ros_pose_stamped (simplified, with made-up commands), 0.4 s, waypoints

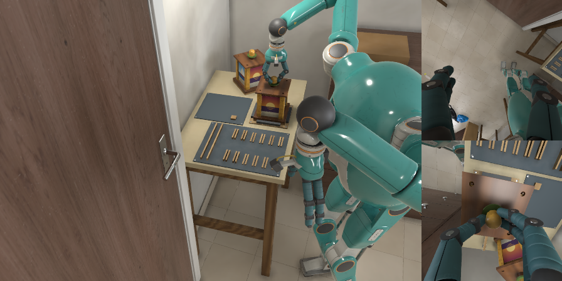R 199 -468 192, 0 0 -100, 97 -24 0, 18, tips 0 -17 145, 12 17 146, -12 20 147. L 398 351 417, 0 -1 -100, 0 -100 1, 126, tips 0 75 145, 12 -74 147, -12 -74 147. Base. Camera 671 896 1111, -10 -74 -66, -98 17 -5
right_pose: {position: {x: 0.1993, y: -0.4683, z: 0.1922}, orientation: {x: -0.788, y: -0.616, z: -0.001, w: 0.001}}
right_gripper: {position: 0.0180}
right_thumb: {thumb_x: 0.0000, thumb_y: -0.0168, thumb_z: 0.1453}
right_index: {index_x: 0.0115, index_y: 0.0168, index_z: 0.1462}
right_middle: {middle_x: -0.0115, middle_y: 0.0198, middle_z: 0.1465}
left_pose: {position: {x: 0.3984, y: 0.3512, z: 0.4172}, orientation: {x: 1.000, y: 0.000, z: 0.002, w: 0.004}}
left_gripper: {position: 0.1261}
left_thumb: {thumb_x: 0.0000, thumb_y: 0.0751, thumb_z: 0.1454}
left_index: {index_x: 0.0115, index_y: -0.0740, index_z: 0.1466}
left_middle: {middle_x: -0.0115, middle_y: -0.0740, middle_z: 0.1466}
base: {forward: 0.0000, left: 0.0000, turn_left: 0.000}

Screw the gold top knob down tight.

right_pose: {position: {x: 0.2001, y: -0.4685, z: 0.1928}, orientation: {x: -0.960, y: -0.281, z: -0.001, w: 0.001}}
right_gripper: {position: 0.0030}
right_thumb: {thumb_x: 0.0000, thumb_y: -0.0100, thumb_z: 0.1428}
right_index: {index_x: 0.0115, index_y: 0.0117, index_z: 0.1445}
right_middle: {middle_x: -0.0115, middle_y: 0.0128, middle_z: 0.1446}
left_pose: {position: {x: 0.3982, y: 0.3512, z: 0.4174}, orientation: {x: 1.000, y: 0.000, z: 0.000, w: 0.000}}
base: {forward: 0.0002, left: 0.0005, turn_left: 0.000}
